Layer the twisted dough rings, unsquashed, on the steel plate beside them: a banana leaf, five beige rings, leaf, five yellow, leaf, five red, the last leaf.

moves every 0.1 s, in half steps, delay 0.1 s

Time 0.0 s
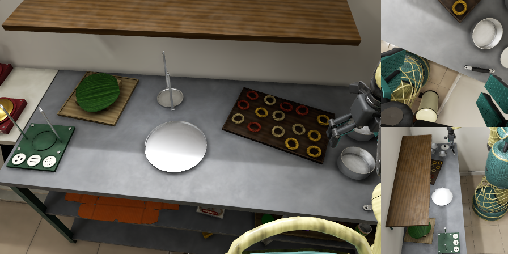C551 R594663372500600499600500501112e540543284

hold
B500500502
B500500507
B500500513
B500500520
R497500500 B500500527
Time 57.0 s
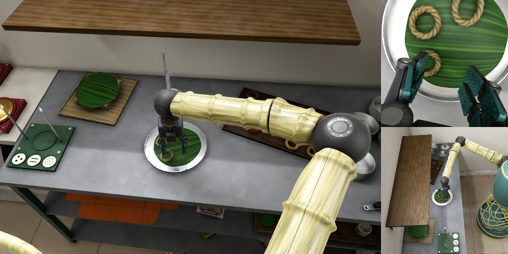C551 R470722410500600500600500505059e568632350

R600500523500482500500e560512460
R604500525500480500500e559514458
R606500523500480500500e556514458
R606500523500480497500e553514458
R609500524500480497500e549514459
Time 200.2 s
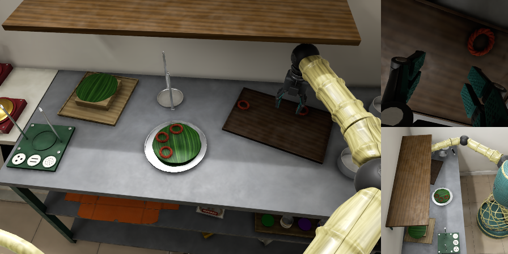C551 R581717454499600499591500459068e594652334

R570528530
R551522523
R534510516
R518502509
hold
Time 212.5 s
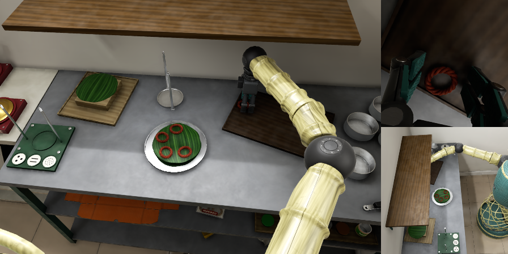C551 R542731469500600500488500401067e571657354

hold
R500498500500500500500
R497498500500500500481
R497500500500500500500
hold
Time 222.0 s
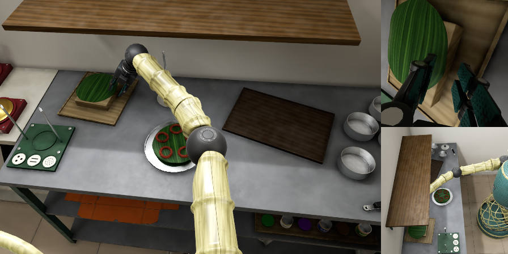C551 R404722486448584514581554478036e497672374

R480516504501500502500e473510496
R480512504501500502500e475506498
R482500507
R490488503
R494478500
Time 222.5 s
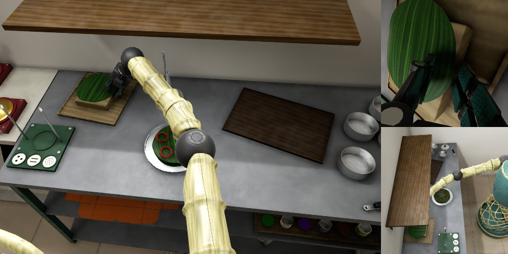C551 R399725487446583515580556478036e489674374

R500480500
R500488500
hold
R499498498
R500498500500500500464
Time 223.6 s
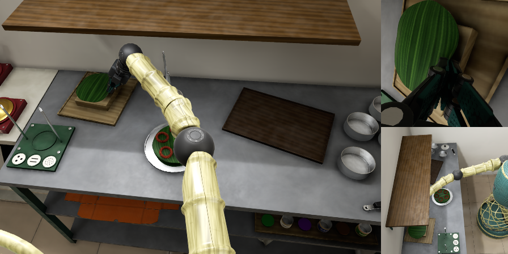C551 R398721487447583515580556478002e488671374

R506482498501500507500
R515456496504500515500
R522432492507500523500
R529412491507498530500e597508500
R529404491509498532500e590510498
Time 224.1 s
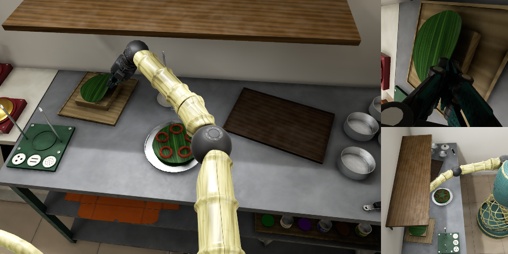C551 R402710486437575518573566480002e500670374

R530402493509500532500e583508496
R531404490507500533500e576516491
R533416483507498530500
R533434474507498523500
R538458458504498515500
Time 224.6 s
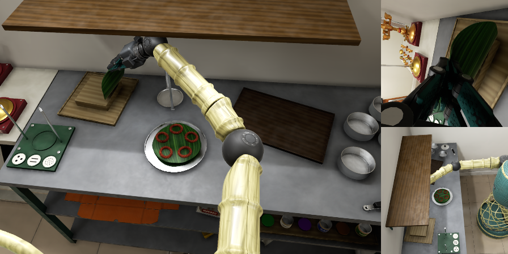C551 R410687483419554523552584486002e522673373

R545478439502500509500e596522474
R553490424e605524466
R559494414500498503500
R560494410
R561496407e602506453
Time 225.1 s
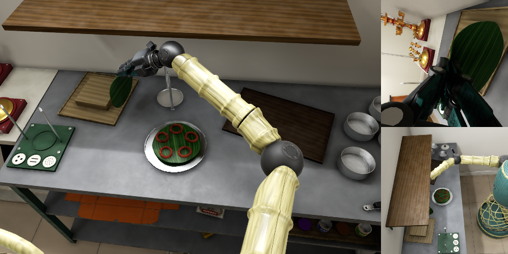C551 R423681465416549524547587487002e548677365

R562496409498498501500e597508450
R562496409e593508446
R560494410500498503500e586508444
R559494409e583506440
R555496417e575506443
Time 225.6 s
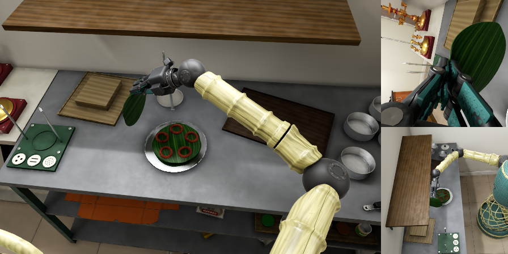C551 R440680440416548525546588488002e575678351

R549498428498498501500e561506449
R534500448e543504461
R521502466e526502475
R509500482500498500500e514500488
R503500495e505500496
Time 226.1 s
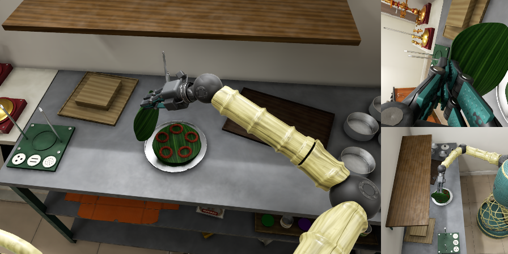C551 R450680425415547524546588487002e589679338

hold
hold
hold
hold
hold
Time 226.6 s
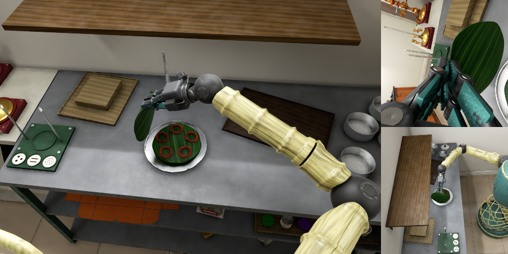C551 R450680425415547523546588488002e590679338

hold
hold
hold
hold
hold
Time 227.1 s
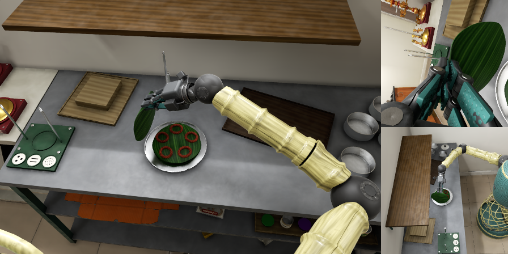C551 R450680425415547523546588488002e590679338

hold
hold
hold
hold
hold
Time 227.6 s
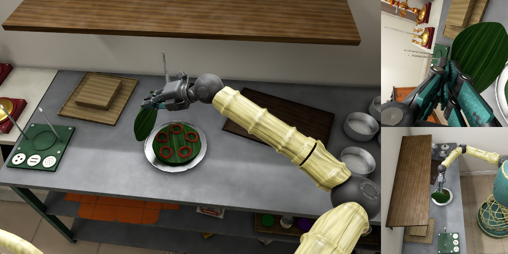C551 R450680425415547523546588488002e590679338

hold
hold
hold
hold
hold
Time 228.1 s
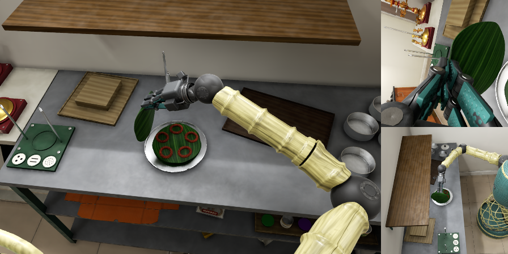C551 R450680425415547523546588488002e590679338

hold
R504500499
R510504497
R520514493499500498500
R534526490498500494500
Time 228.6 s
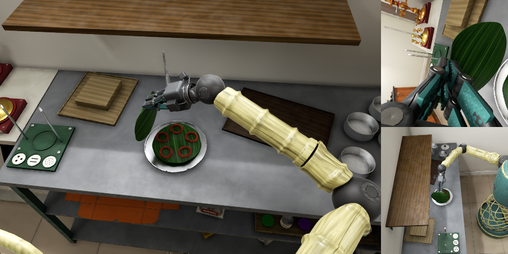C551 R451680424415547523546588488002e591679337

R549542487498500491500
R560556484497500490500e532514463
R565566484496500485500e532514463
R567570483494500484500e532506463
R568570482494500484500e533506459
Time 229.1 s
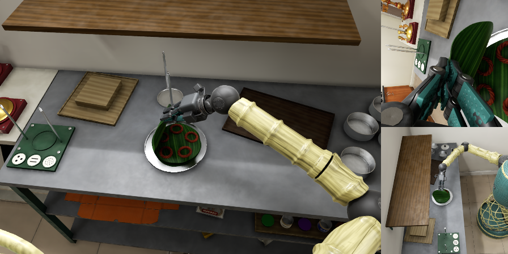C551 R466695421420556522554583485002e599681328

R569570479497500484500e531506459
R564570483497498484500e527508461
R558568485496500485500e523504468
R549560487494500487500e518502475
R541550489495500488500e511502483
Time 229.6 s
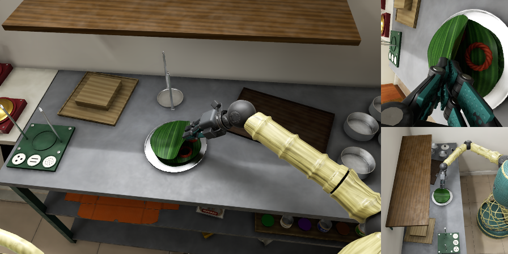C551 R484713416428567520564574482002e606682318

R529536494498500491500e508500488
R519528495499500493500e507504489
R509518495
R503510497500500497512
hold
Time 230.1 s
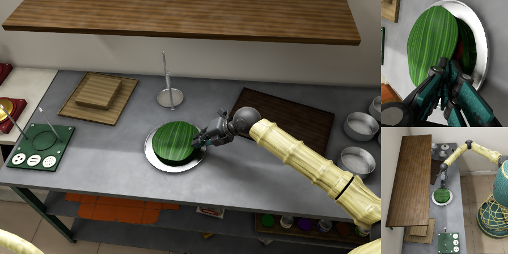C551 R490721414432571519569570481002e609683314

R497498500
R496496501
hold
hold
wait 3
R506498498
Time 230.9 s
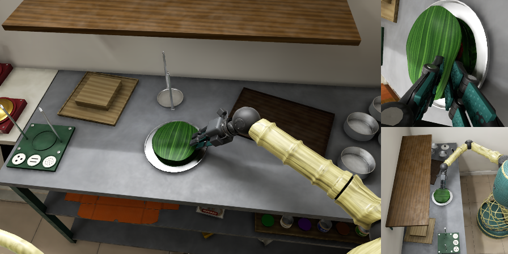C551 R489721414433572519569570481014e609683314

R515498496
R531494490
R544488487
R545468488e518488472
R534446490499500498540e513484481
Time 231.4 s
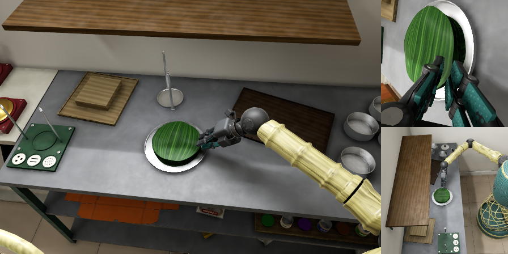C551 R497719412433572519569570481014e612682310

R516426494499500498540e506474495
R503414497500500500540e501466504
R499416498500500500525e501470504
R500426500e500472506
R500448500e496480508
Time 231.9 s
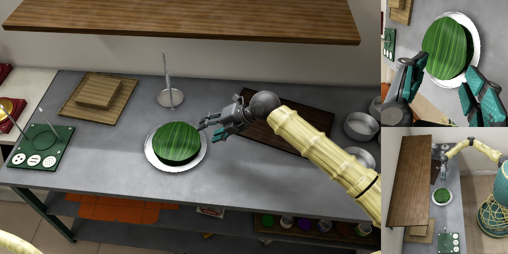C551 R500699411433572519569569481060e614675308

R497472500e498492504
R497490500
hold
hold
hold
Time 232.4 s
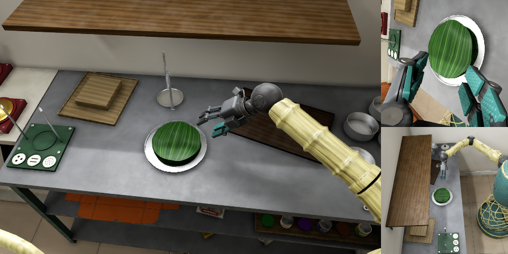C551 R500694411433572519569569481060e614672308

hold
hold
hold
hold
hold
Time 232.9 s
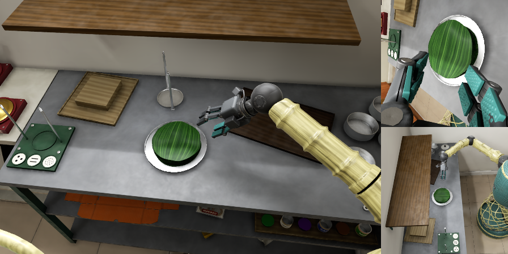C551 R500694411433572519569570481060e614672308

done
